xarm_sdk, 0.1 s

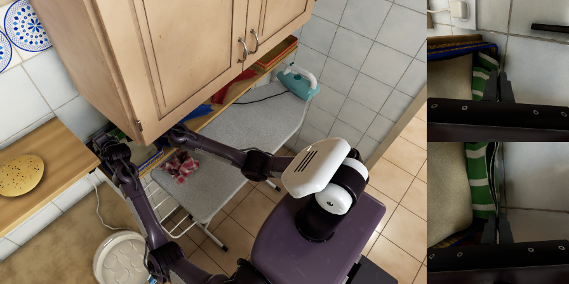R 807 -14 1239, 84 12 -54, 54 0 84, 4. L 816 122 1238, 84 -4 -54, 54 -1 84, 4. Base. Camera 55 301 2140, 40 -42 -81, -74 -68 -2
right.set_servo_cartesian([807.2, -13.5, 1238.6, 122.4, -3.7, 95.5])
right.set_gripper_position(30)
left.set_servo_cartesian([816.0, 122.3, 1237.9, 122.6, 0.8, 87.8])
left.set_gripper_position(29)
base.move(0.0, 0.0, 0.0)

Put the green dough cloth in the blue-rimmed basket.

right.set_servo_cartesian([799.4, -12.4, 1225.3, 127.7, -4.3, 95.1])
right.set_gripper_position(0)
left.set_servo_cartesian([808.1, 123.0, 1224.7, 128.4, 1.0, 87.9])
left.set_gripper_position(0)
base.move(0.0, -0.2, 0.0)
